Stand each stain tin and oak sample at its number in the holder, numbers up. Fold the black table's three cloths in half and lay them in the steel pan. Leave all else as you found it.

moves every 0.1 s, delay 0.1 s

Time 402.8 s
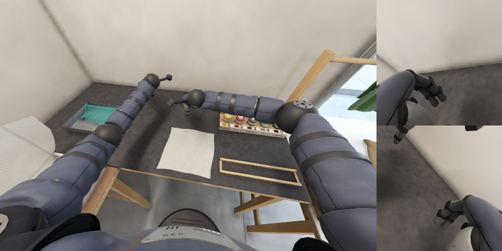C550 R497621382497599514480486597047t515516625i524578625m506577626r490540566l478539559e574563312 L440619421485596523551528419036t515479625i524428625m506428625r490460566l478461559e428588315 E505550

Le486484504
Le488483504
Le489482504
Le490481505
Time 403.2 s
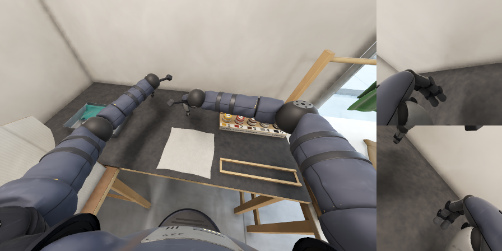C550 R497621382497599514480486597047t515516625i524578625m506577626r490540566l478539559e574563312 L440619421485596523551528419036t515479625i524428625m506428625r490460566l478461559e422581317 E505550

Le492481505
Le494481504
Le495481504
Le496480504
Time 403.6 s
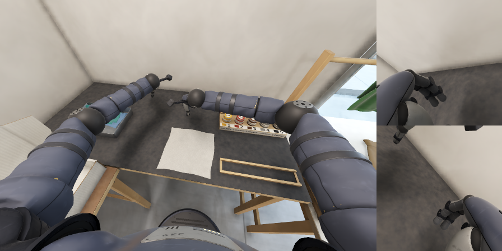C550 R497621382497599514480486597047t515516625i524578625m506577626r490540566l478539559e574563312 L440619421485596523551528419036t515479625i524428625m506428625r490460566l478461559e419573319 E505550

Le498482504
hold
hold
R503500495m500501500 L503500493499502500500t500501500i500499500m500499500
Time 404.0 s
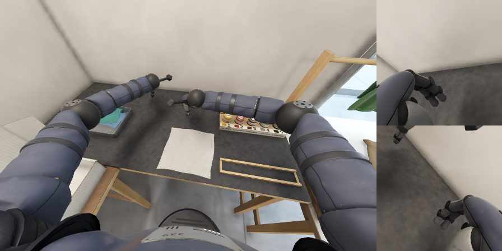C550 R497621382497599514480486597047t515516625i524578625m506577626r490540566l478539559e574563312 L440619421485596523551528418036t515479625i524428625m506428625r490460566l478461559e419568320 E505550

R506501490499501500500t500499500i500501500 L506501485499504500500t500502500i500498500m500498500
R509501485499502500500 L509501478498506500500
R510501480499503500500t500499500i500501500m500501500 L511502473497507499500t500502500i500498500m500498500e477497491
R512502478499503500500i500501500 L514503468497509499500
